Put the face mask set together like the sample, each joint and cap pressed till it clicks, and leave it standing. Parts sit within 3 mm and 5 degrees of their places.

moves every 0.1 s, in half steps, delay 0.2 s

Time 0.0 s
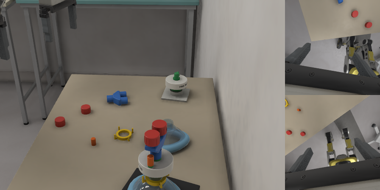C530 R415585427500600500457500410110e365543377 L436601520500600500457500410110e385563569

hold
B501500495
B504500482
L501500498 B507500465
B510499449
R499500497 B513499439
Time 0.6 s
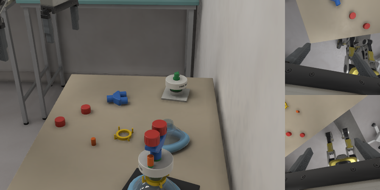C530 R415585425500600500455500411110e364543376 L437601518500600500455500411110e388564567

R499500497 L501500498 B514499435
B513500437
B511500444
B509500455
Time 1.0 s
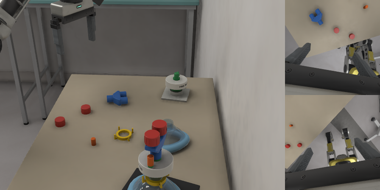C530 R411585407500600500438500422110e353543370 L452601493500600500438500422110e410563554

B506499471
B502499488
R501500503 L499500504
hold
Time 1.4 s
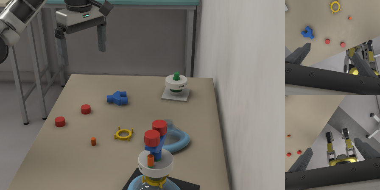C530 R408585397500600500429500429110e344543366 L458601478500600500429500429110e426563541

hold
hold
hold
hold
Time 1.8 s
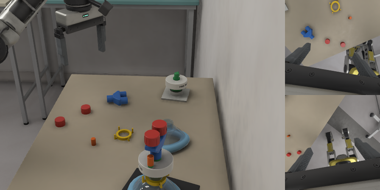C530 R408585397500600500429500429110e344543366 L458601478500600500429500429110e426564541

L518518485500490500500
L536536471500482500500
L548552462500476500500
L551562461500472500486
L551570461500470500500
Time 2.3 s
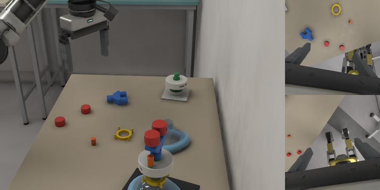C530 R408585397500600500429500429110e344543366 L462605475500600500434500425110e429563538

L548574462498470499483
L546576464499470497500
L545576465499470497487
L542578468498472499500
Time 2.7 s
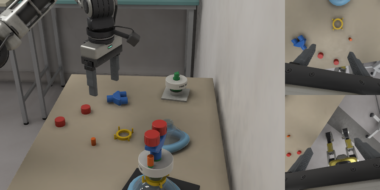C530 R408585397500600500429500429110e344543366 L473620467499600500452500412085e438562530

L536576473500474500488e534502455
L524562481500480500500e524500464
L512544490499486497500
L504524495
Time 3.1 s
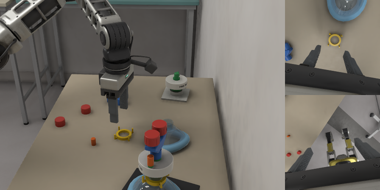C530 R408585397500600500429500429110e344543366 L482637460499600501472500404059e447562520

L501508498
hold
hold
L500514500
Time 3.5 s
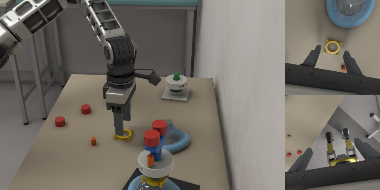C530 R408585397500600500429500429110e344543366 L483643459500600500478500402060e449563517

L500528500
L500532500500502500500
L502528501
L500516500
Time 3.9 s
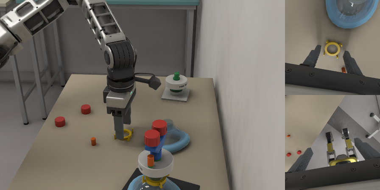C530 R408585397500600500429500429110e344543366 L483647459500600500478500403060e450564517

L500506500
hold
L500500500500500500460
L500498500500500500460
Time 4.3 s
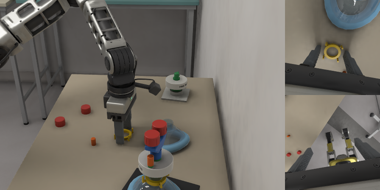C530 R408585397500600500429500429110e344543366 L483650459500600500477500403060e451565516

L500498500500500500460
L500500500500500500490
L500500500500500500490
L500500500500500500490
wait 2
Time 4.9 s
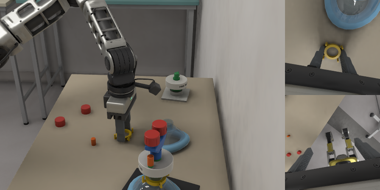C530 R408585397500600500429500429110e344543366 L483650459500600500477500403041e451565516

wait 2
L510470497500494500500
L522440493500484500500
L543426486500476500500
L567428480500472500500
L583438473500470500500
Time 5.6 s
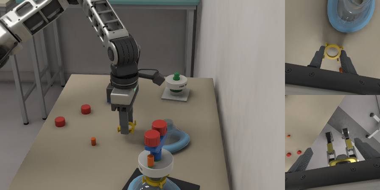C530 R408585397500600500429500429110e344543366 L487641458500600500485500401041e450563516

L588452471500470500500
L583474473500474500500
L570494479501480498500
L541506487501488498500
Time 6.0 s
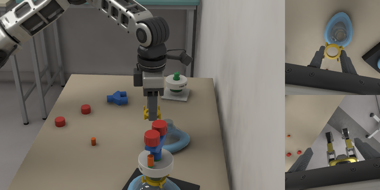C530 R408585397500600500429500429110e344543366 L504629452499600500507500400041e453560503

L514510497499494497500
hold
hold
L500502500
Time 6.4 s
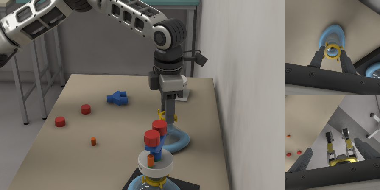C530 R408585397500600500429500429110e344543366 L512630450500600500515500401041e456562495

hold
hold
hold
L502508501500502500500
L502516501500504500500
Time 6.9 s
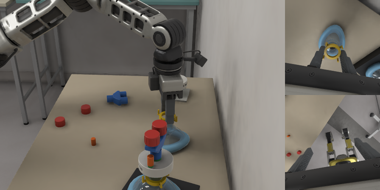C530 R408585397500600500429500429110e344543366 L512630450501600500515500401041e456562495

L502528501
L500534500
L500526500
L500514500500500500519
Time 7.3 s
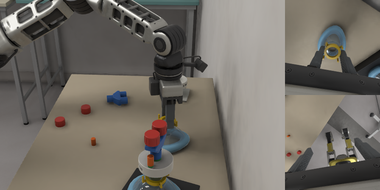C530 R408585397500600500429500429110e344543366 L512635450500600500513500401041e457564495

hold
hold
hold
hold
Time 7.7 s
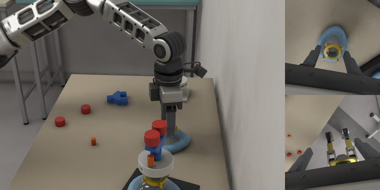C530 R408585397500600500429500429110e344543366 L512638450500600500513500401060e458565495

hold
L502476507
L503452520
L508448552500502500500e486484531
L516458585500504500505
L517472602500506500500
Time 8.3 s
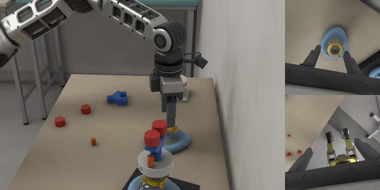C530 R408585397500600500429500429110e344543366 L512631453501600500513500401060e457563497

L518484607502506501506
L518492607502504501500
L518494607502504501505
L517498609500504500500
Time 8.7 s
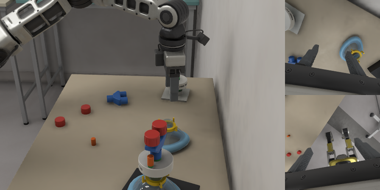C530 R408585397500600500429500429110e344543366 L516625476500600500509500400071e453564509

L520504608500504500506
L519510605502504501500
L516514600502504501506
L513522575500504500500
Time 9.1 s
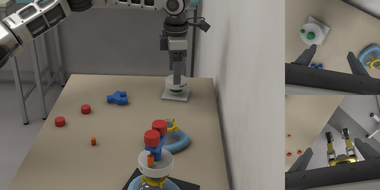C530 R408585397500600500429500429110e344543366 L520626499500600499506499400082e451570520

L509528546
L505520521
hold
hold
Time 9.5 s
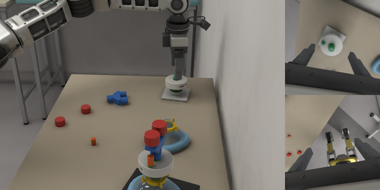C530 R408585397500600500429500429110e344543366 L522630514500600499503499400088e451576525

hold
L501522498502502501500e499500497
L500544500
L500550500500502500500
L500546500
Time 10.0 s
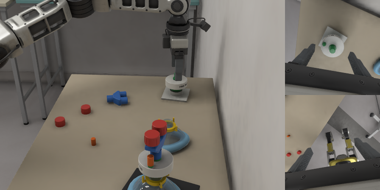C530 R408585397500600500429500429110e344543366 L522632514500600500503500400088e451576525

L500528500
hold
hold
L502498501500500500460
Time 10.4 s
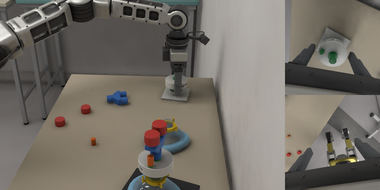C530 R408585397500600500429500429110e344543366 L522642514500600500502500400088e451580526

L502500501500500500460
L500500500500500500460
L500500500500500500490
L500500500500500500490
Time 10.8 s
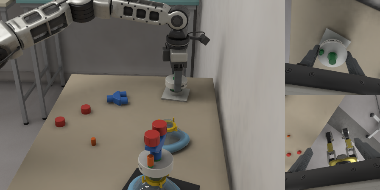C530 R408585397500600500429500429110e344543366 L522642514500600500502500400066e451580526

L500500500500500500490
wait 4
L499478497500506500500
L499458491500516500500
L495454468500544500500
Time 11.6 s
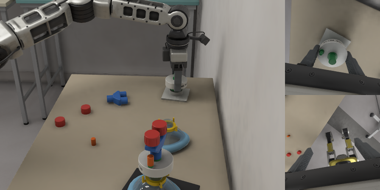C530 R408585397500600500429500429110e344543366 L522641514500600500502500400066e451580526

L490464447500570500500
L488470434500586500500
L488474427500592500500
L487478425499592502500
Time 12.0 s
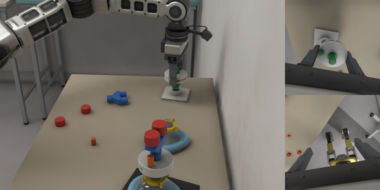C530 R408585397500600500429500429110e344543366 L521632506500600500463500407066e451576525

L485478424499592502500
L487480425500594500500e506478472
L487480425498594499500e507478469
L486482422498592499500
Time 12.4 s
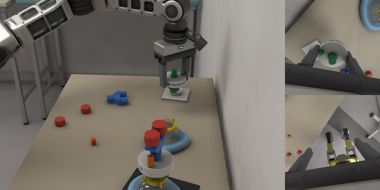C530 R408585397500600500429500429110e344543366 L518627489500600500412500453066e452573520

L486484422500592500500
L488486423500594500500
L487486425500594500500
L487488425500592500500
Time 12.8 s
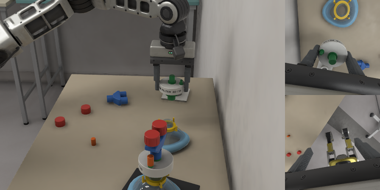C530 R408585397500600500429500429110e344543366 L516624474500600500401500513066e454568512

L487492425500590500500
L489500432500582500500
L490508445498568499500
L494512470497540501500
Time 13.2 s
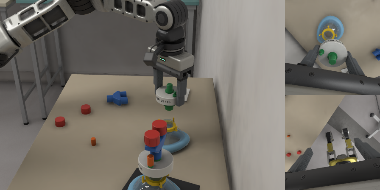C530 R408585397500600500429500429110e344543366 L513621456500600501439500579066e457566503

L499510491499516502500
L501506498
L500502500
hold
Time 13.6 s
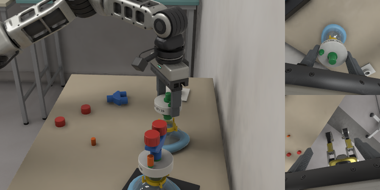C530 R408585397500600500429500429110e344543366 L512624450500600500462500592066e458567498

hold
hold
L500506500
L500514500501500498500
L500526500
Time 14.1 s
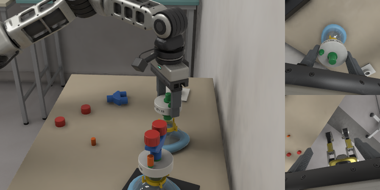C530 R408585397500600500429500429110e344543366 L512624450500600500461500592066e458567498

L500532500
L500532500
L500526500
L499528502
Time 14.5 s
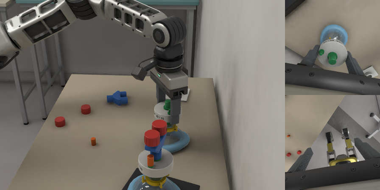C530 R408585397500600500429500429110e344543366 L512630450501600500461500592066e459569499

L499536502
L499536502
L500536500
hold
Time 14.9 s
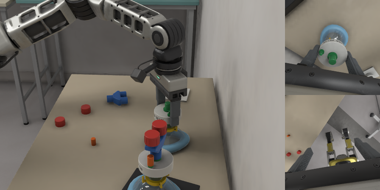C530 R407585397500600500429500429110e344543366 L512630450502600500461501592066e459569499

hold
L500516500
L500498500
L500494500
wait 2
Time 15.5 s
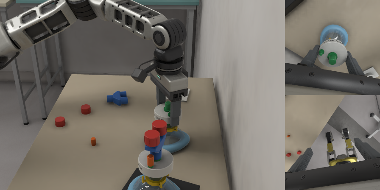C530 R408585397500600500429500429110e344544366 L512630450501600500461500592066e459569499

hold
L500500500
L500504500500500500522
hold
hold
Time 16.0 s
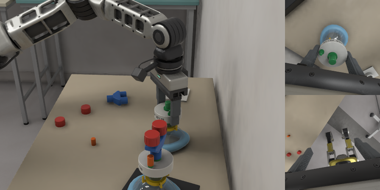C530 R408585397500600500429500429110e344543366 L512630450501600500461500592066e459569499

hold
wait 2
L498474499
L494448500500498500500
L475438499500494500500
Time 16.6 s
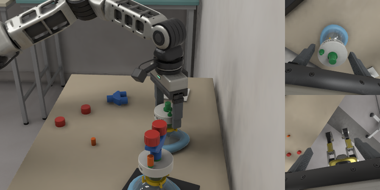C530 R408585397500600500429500429110e344543366 L512630450501600500461500592088e459569499

L452448502500492500495
L427478501500492500500
L408508500499490502484e478492554
L404528501499490502500
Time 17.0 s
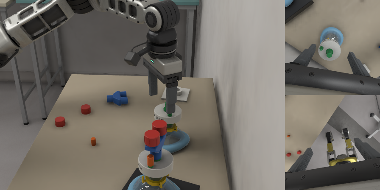C530 R408585397500600500429500429110e344543366 L506618450501600500458500591083e456565502

L406540501500490500487
L408550500500490500500
L413554500499490502487
L417558499499490502500
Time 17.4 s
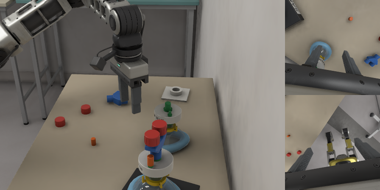C530 R408585397500600500429500429110e344544366 L486623450501600500452501587054e452565514

L425562500501492503488
L446556501501494503500
L470546500499496502500
L487526500
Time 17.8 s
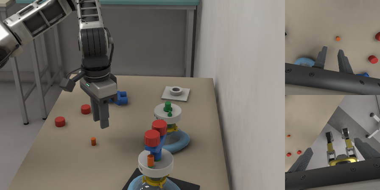C530 R408585397500600500429500429110e344543366 L468636450501600500446500584029e451569519

L496508500500498500500
hold
hold
L502516501
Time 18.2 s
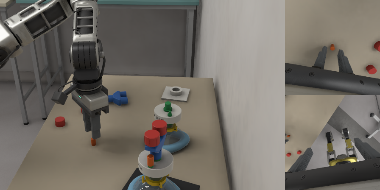C530 R408585397500600500429500429110e344543366 L464642450500600500443500582029e452570519

L502530501
L500536500
L500532500
L500520500
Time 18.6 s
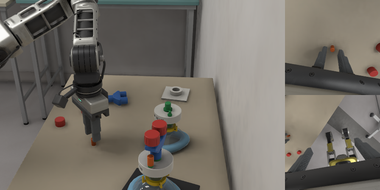C530 R408585397500600500429500429110e344543366 L464645450500600500443500582029e453571518

hold
L500500500
L500500500500500500471
hold
